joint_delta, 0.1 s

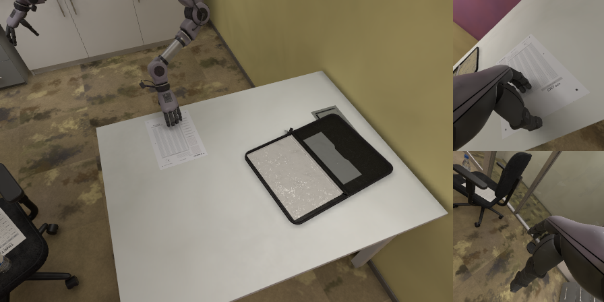R joints 5 15 98 14 -65 2, 512 -354 934, 0 0 -100, 100 0 0, 96, tips 15 -12 123, 26 105 124, 5 106 125, -16 106 122, -40 102 103. L joints -26 19 91 -14 -59 87, 250 466 785, -4 -12 -99, -33 -94 12, 66, tips 15 -7 124, 24 -87 125, 5 -87 125, -14 -87 122, -36 -87 109. Torso joints 600. Base. Camera 720 1375 1811, -41 -45 -79, -73 68 -1

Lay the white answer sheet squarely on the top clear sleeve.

R500501500500500500500 L472438537446488498500t500500500i500500500m500500500r500500500l500500500 B500500500
